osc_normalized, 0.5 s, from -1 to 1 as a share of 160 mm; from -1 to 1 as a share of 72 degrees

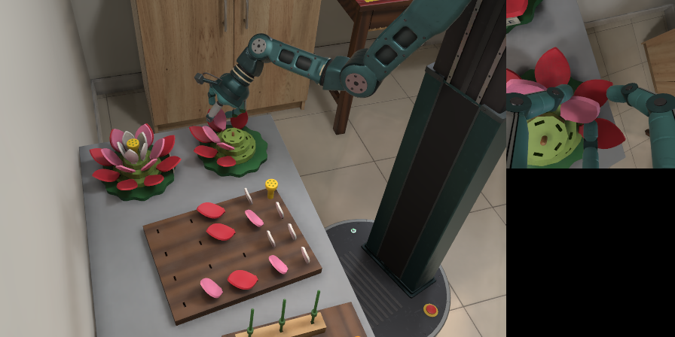R 354 -438 103, 15 -43 -89, -90 -43 5, 48, tips 0 -33 152, 26 15 151, -29 17 152. Base. Camera 913 504 1057, -40 -55 -74, -83 56 3

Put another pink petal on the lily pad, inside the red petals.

[-0.001, 0.002, -0.046, -0.005, -0.004, 0.000, 0.36, 0.000, -0.006, 0.000, 0.006, 0.005, 0.004, -0.006, 0.003, 0.003, 0.000, 0.000, 0.000]
